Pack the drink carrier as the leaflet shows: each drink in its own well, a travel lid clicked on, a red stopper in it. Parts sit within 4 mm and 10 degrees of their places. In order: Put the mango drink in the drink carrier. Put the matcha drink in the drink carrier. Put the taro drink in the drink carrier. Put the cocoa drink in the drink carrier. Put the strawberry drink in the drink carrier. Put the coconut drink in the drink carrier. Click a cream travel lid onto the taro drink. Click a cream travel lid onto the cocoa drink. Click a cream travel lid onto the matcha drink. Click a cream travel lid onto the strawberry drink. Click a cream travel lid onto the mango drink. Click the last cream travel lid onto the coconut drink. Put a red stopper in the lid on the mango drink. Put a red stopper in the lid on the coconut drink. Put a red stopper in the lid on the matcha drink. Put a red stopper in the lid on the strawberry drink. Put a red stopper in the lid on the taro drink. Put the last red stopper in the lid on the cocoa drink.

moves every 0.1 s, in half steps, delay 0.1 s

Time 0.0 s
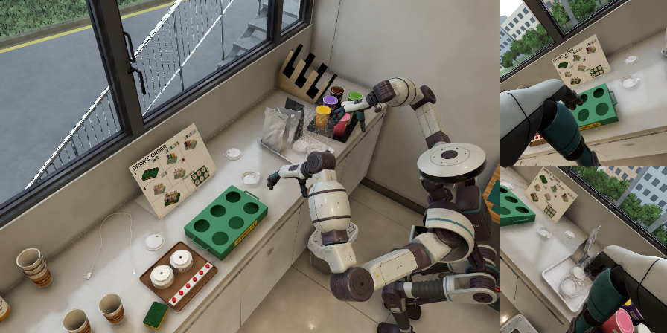C545 R622820648500600499408500539119t521486652i530630654m506630655e728817702 L539814535499600500592501461119t522514652i530370654m506370654e587817427

hold
R500496500 L500496500
R502488499e490502500 L500488500e492506509
R502476499e483500500 L502476499e488506517
R500468500e483492500 L502468499e490498517
R500460500e484480499 L502458499e492484516
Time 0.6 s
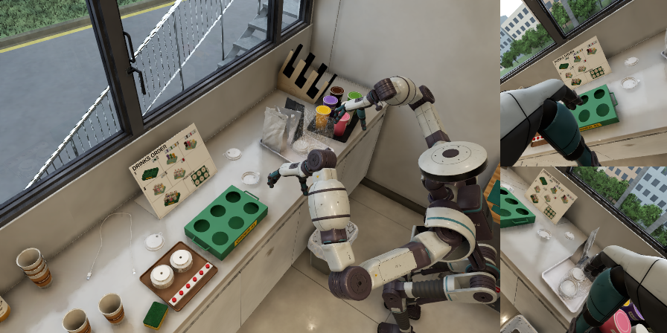C545 R623815648500600499408500539119t521486652i530630654m506630655e725816702 L539809535499600500592501461119t522514652i530370654m506370654e585817429

R502450499e486474498 L503450500e495478519
R502446499501500502500e482474496 L501446502e494476522
R500448500e485472496 L500450500e495474519
R498458501e490470497 L498458501e498472511
R500458500e492468496 L500456500500500503500e500470510
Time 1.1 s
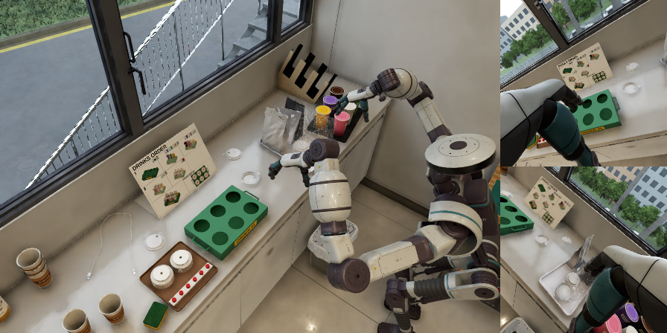C545 R623801648499600500408499539119t521486652i530630654m506630655e722809701 L540796535499600500592501461119t522514652i530370654m506370654e584811434

R500456500e492464496 L500454500e500468510
R500452500e495462496 L502454499e500466510
R500458500e496464498 L500460500e500468507
R500462500e496468498 L500460500e500470510
R500460500e496466498 L500458500e502468509
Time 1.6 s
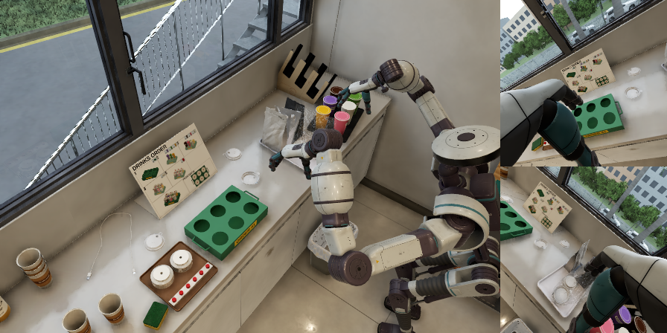C545 R623790648499600500408499539119t521486652i530630654m506630655e720799701 L540784535498600500592502461119t522514652i530370654m506370654e584802437

R500450500e495460496 L500450500e502462509
R502450499e496460495 L500452500e502462509
R502454499e499462496 L502454499e502462509
R500462500e500466497 L500462500e503468508
R500460500e502464496 L500460500e503466508
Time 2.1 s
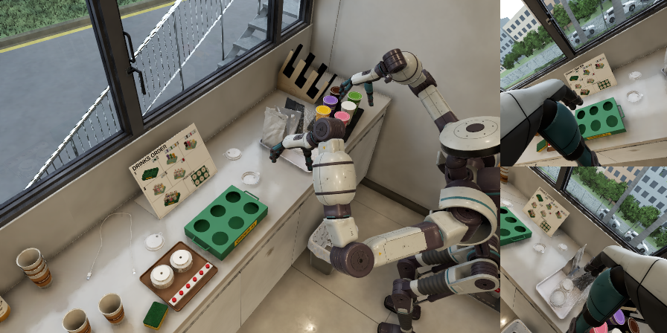C545 R623778648499600500408499539119t521486652i530630654m506630655e719789699 L540772535498600500592502461119t522514652i530370654m506370654e585792439

R500460500e504462495 L500460500e505464506
R500460500e504462495 L500458500e506464505
R500458500e504460495 L500458500e506464508
R500462500e504464495 L500464500e506470511
R498470501e505470494 L498472501e507476510
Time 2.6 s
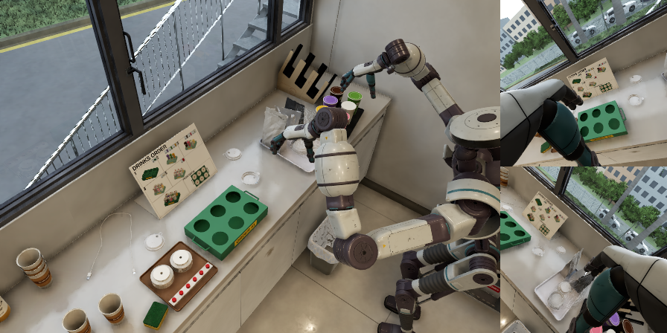C545 R623767648499600500408499539119t521486652i530630654m506630655e720779698 L540761535498600500592502461119t522514652i530370654m506370654e586783441

R496480501e511470494 L497480502500500500500e511478504
R496492501499500498500e506482495 L497494502499500498500e508492507
R498504501e499500498 L496508501e502508509
Le498510507
hold
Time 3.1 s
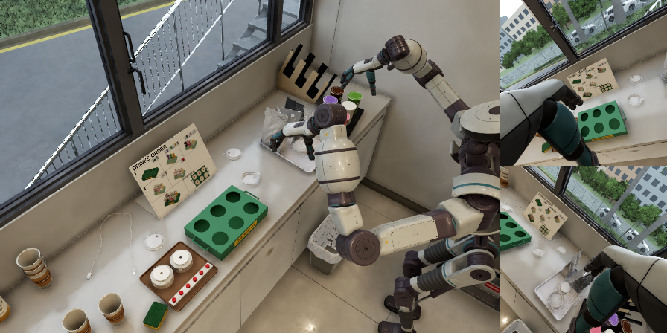C545 R622765648500600499408501539119t521486652i530630654m506630655e721776697 L539760535500600500592500461119t522514652i530370654m506370654e587782443

hold
hold
hold
B502503501
B506508503
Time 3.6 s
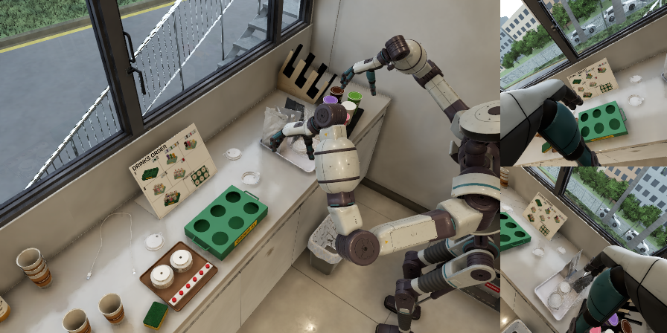C545 R622765648500600499408500539119t521486652i530630654m506630655e720776697 L539759535499600500592501461119t522514652i530370654m506370654e587782442

B511514504
B514519506
B517523507
B520527509
B523530510
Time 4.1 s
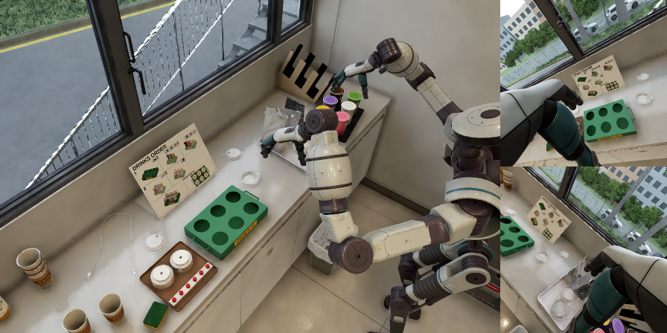C545 R608765639500600499407500537119t521486652i530630654m506630655e705776690 L527759524499600500593501463119t522514652i530370654m506370654e578782432

B525533511
B527535511
B528537511
B529538512
B529538512
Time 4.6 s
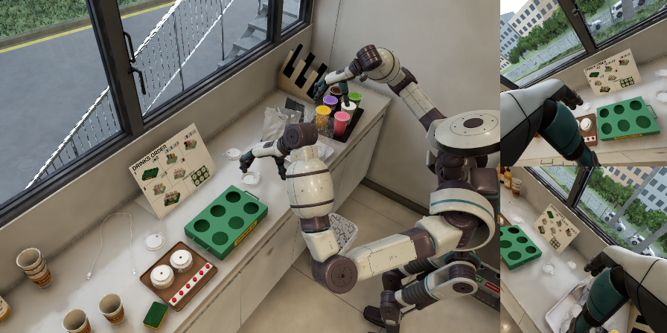C545 R583765621500600499406500533119t521486652i530630654m506630655e678776676 L507759503499600500594501467119t522514652i530370654m506370654e561782414

B528537512
B527536512
B525534511
B523531510
B521527509
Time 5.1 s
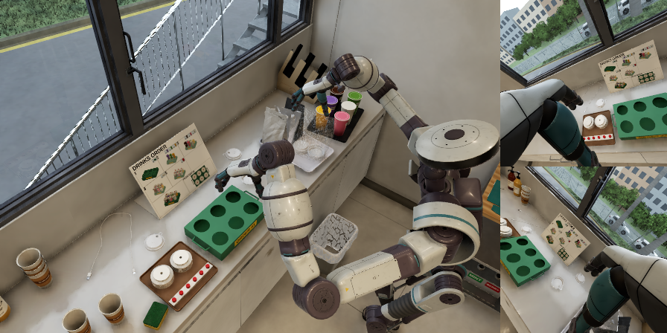C545 R558765603500600499404500529119t521486652i530630654m506630655e651776662 L488760481499600500596501471119t522514652i530370654m506370654e546782395

B518524508
L505498504500500500500 B515520506
B512515504
B508509503
B503504502
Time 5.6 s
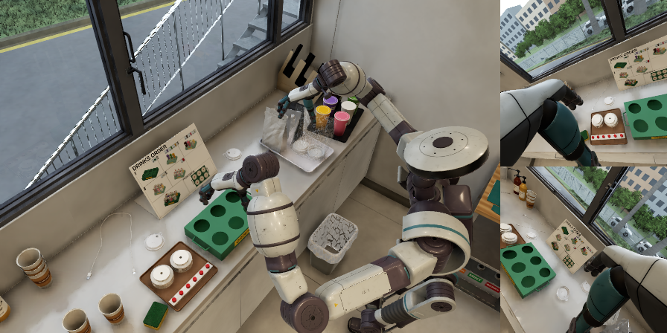C545 R546765593500600500404500527119t521486652i530630654m506630655e638776654 L478760470499600500596501473119t522514652i530370654m506370654e538782385

hold
hold
hold
hold
hold
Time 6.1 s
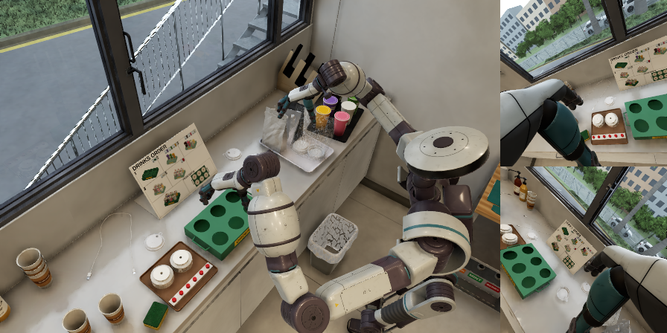C545 R547764593500600499404500527119t521486652i530630654m506630655e638776654 L479759470499600500596501473119t522514652i530370654m506370654e538782384

E496500
E477500
E449500
E426500
E423500
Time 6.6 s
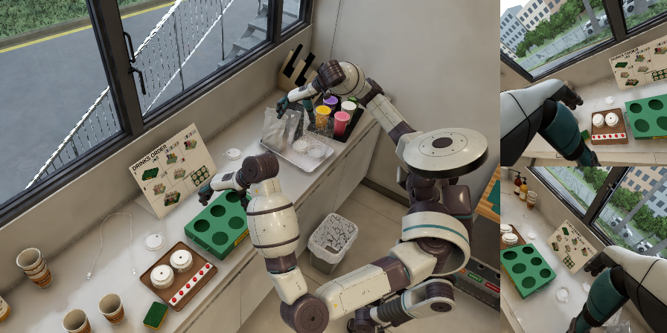C545 R546764593500600499404500527119t521486652i530630654m506630655e638776654 L479759470499600500596501473119t522514652i530370654m506370654e538782384

E443500
hold
hold
hold
hold
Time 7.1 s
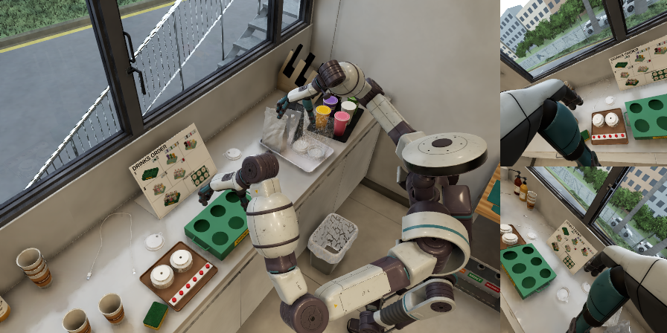C545 R546765593500600499404500527119t521486652i530630654m506630655e638776654 L478759470499600500596501473119t522514652i530370654m506370654e538782384

hold
hold
R508508519500502500500t500501500i500499500m500499500 L489506485e511492478
R518518544500506500500m500499500 L476516467e520486460
R533530574500512500500t500515504i500490503m500493501 L459524446e525498454
R543536595500514500500t500502501i500498501m500497500 L448528431
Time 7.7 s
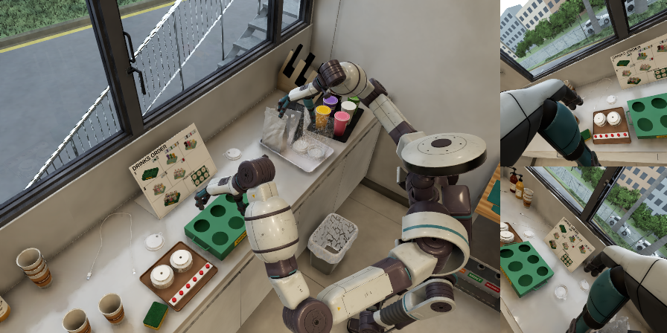C545 R550768601500600499405500531117t521490653i530627654m506628655e647778657 L473762464499600499596500473119t522514652i530370654m506370654e542781378

R547544609500516500500 L442534423
R546548614500516500500 L440538422
R546548614500516500500 L438538421
R548546615500518500500 L438538421
R548546615501518498500 L440536419e519508474
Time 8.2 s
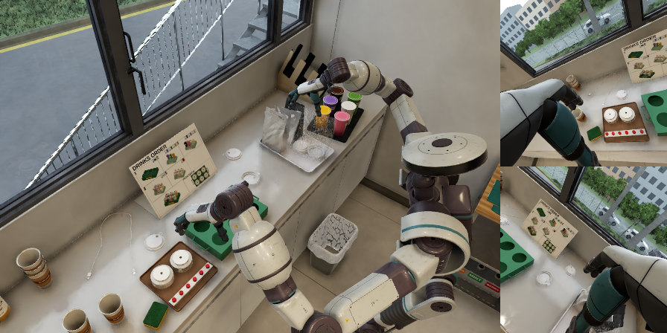C545 R562781631500600499411500545116t521490653i530626655m506627655e681779659 L457772443500600500596500473119t522514652i530370654m506370654e547786370

R548546615501518498500 L440536422500500500500e515504479
R548548615502518501500 L438536421
R546548614502516501500 L439538423e504518495
R546546614502516501500 L440536422e504518498
R546548614500518500500 L442536426
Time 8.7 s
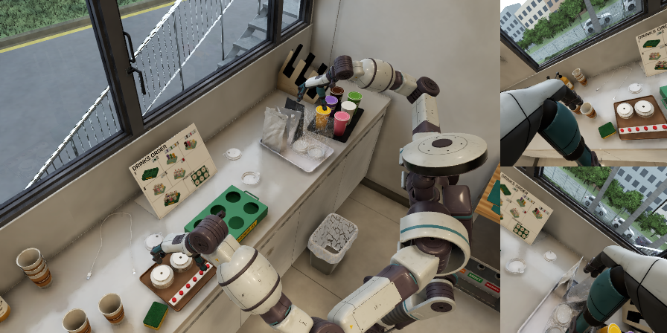C545 R576794665500600499420500560116t521490653i530626655m506627655e706773655 L439783420501600500596500473119t522514652i530370654m506370654e549788367

R548548615500518500500e557486482 L453528441
R548550615500516500500e548490483 L469520459
R547548616502516501500e538488485 L484510482
R548550615503516500500
R546546614503516500500 L499494502
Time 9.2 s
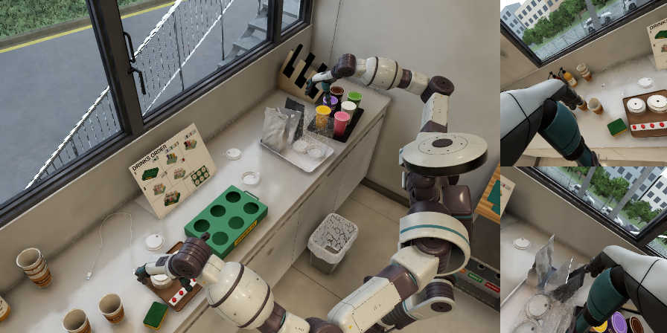C545 R588806693500600499429500570116t521490653i530626655m506627655e718769651 L433786412500600500596500473119t522514652i530370654m506370654e549789367

R546556611501514498500
R543562608502514501500 L500502500
R541568604502516501500e500502500
R537582590503520500500e495510503
R528592575503522500500
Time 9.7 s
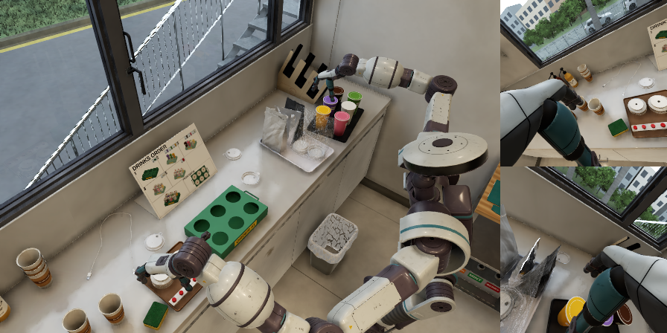C545 R600823721500600499440501580116t521490653i530626655m506627655e719769650 L433786412500600500596500473119t522514652i530370654m506370654e549789367

R519602555502520501500
R512606536500516500500
R506590518501510498500
R501564506
R498534499
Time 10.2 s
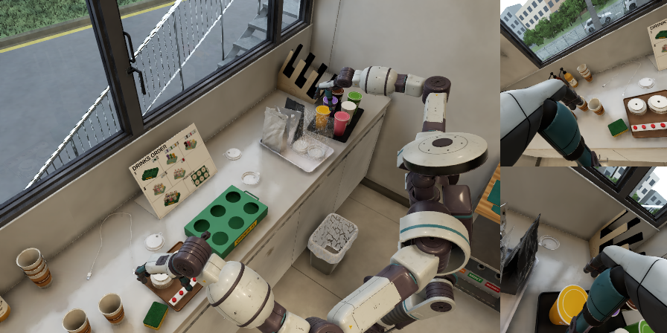C545 R604847731501600499450501587116t521490653i530626655m506627655e715771652 L433786412500600500596500473119t522514652i530370654m506370654e549789367

hold
hold
hold
R502514501t500502500m500498500
R504528501t500506500i500497500m500495500
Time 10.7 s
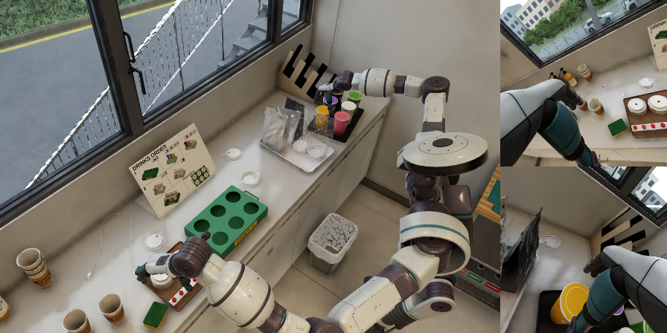C545 R604849730501600500450500587115t521490653i530626655m506626654e715771652 L433786412500600500596500473119t522514652i530370654m506370654e549789367

R504542498t500509500i500493500m500492500
R504546498t500510500i500491500m500490500
R501544498t500510500i500491499m500489500
R500534500t500505500i500491500m500495500
R500520500t500504500i500497500m500495500
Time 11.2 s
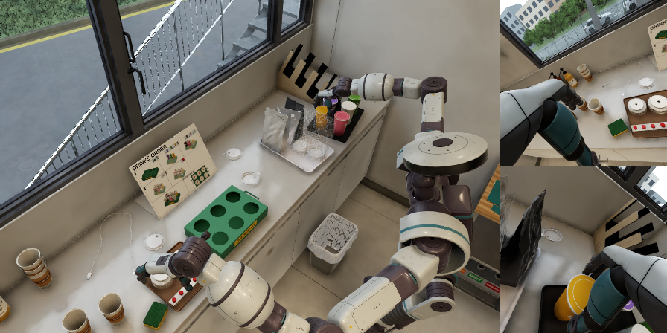C545 R604860730501600500450500587088t521504653i530612655m506613654e713772653 L433786412500600500596500473119t522514652i530370654m506370654e549789367

Rt500501500m500499500
Rt500505500i500498500m500498500
Rt500501500i500500499
Rt500502500i500497500m500497500
R500502500t500499500i500494500m500494500
Ri500491500m500491500
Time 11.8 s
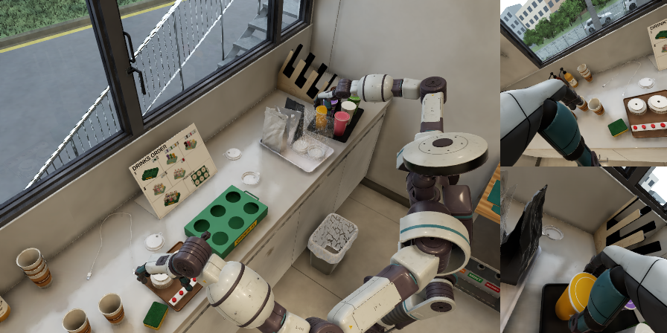C545 R605861730501600500450500587081t522507653i530608655m506608655e713772653 L433786412500600500596500473119t522514652i530370654m506370654e549789367

Ri500495500m500495500
Ri500501500m500499500
Rt500508500i500497500m500499500
R500496500t500515500i500492500m500497499
R500478500t501519500i500489500m500495499e507504498
R498454499t501516500m500494499
